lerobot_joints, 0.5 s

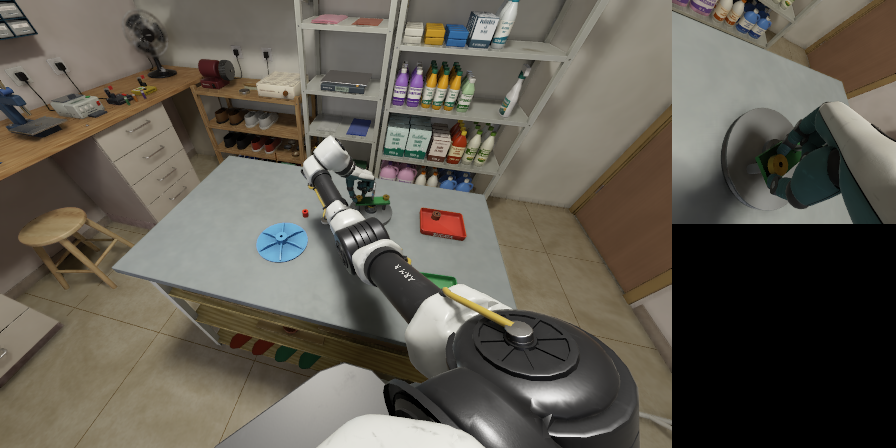R joints 55 14 41 -31 -94 69, 568 -475 920, -19 -2 -98, 6 -100 1, 13, tips 13 27 125, 16 64 125, 7 45 63, -10 42 56, -22 42 51. Torso joints 358. Base. Head -33 45. Camera 76 -48 1460, 57 -38 -73, -54 -84 2
{"j1.pos": 55.1, "j2.pos": 13.6, "j3.pos": 40.9, "j4.pos": -30.8, "j5.pos": -93.8, "j6.pos": 69.4, "grip.pos": 13, "thumb_x.pos": 13.5, "thumb_y.pos": 27.2, "thumb_z.pos": 124.5, "index_x.pos": 15.9, "index_y.pos": 64.1, "index_z.pos": 125.3, "middle_x.pos": 6.7, "middle_y.pos": 45.2, "middle_z.pos": 62.6, "ring_x.pos": -10.0, "ring_y.pos": 42.2, "ring_z.pos": 55.9, "little_x.pos": -22.3, "little_y.pos": 41.9, "little_z.pos": 51.2, "t1.pos": 357.9, "forward.pos": 0.0, "left.pos": 0.0, "turn_left.pos": 0.0, "pan.pos": -33.0, "tilt.pos": 44.9}

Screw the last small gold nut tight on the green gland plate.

{"j1.pos": 37.4, "j2.pos": 19.1, "j3.pos": 73.3, "j4.pos": -12.5, "j5.pos": -82.2, "j6.pos": 19.8, "grip.pos": 17, "thumb_x.pos": 14.4, "thumb_y.pos": 24.8, "thumb_z.pos": 124.5, "index_x.pos": 14.8, "index_y.pos": 68.6, "index_z.pos": 125.5, "middle_x.pos": 5.7, "middle_y.pos": 44.1, "middle_z.pos": 73.6, "ring_x.pos": -9.9, "ring_y.pos": 39.9, "ring_z.pos": 61.6, "little_x.pos": -21.2, "little_y.pos": 40.5, "little_z.pos": 55.7, "t1.pos": 357.8, "forward.pos": -0.1, "left.pos": 0.0, "turn_left.pos": 0.0, "pan.pos": -33.0, "tilt.pos": 44.9}
